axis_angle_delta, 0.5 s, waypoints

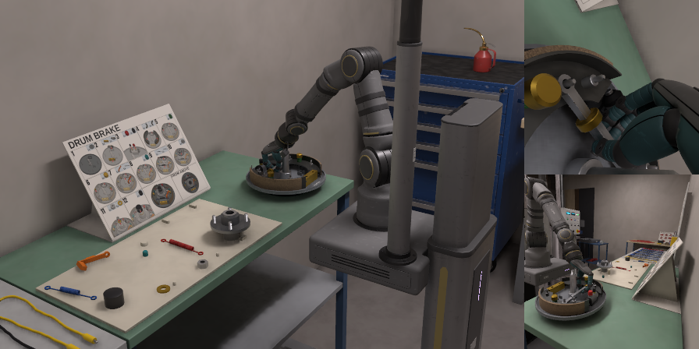R 494 -127 920, 1 -27 -96, 100 4 0, 5, tips 13 31 104, 21 48 105, 5 49 105. Base. Camera -597 1422 1689, 55 -74 -38, -81 -58 -3

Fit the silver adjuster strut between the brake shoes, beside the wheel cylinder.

position: 0.0 0.0 0.0; gripper: 1.3; thumb: 0.0 -0.6 0.0; index: 0.0 0.6 0.0; middle: 0.0 0.6 0.0
base: 0.0 0.0 0.0
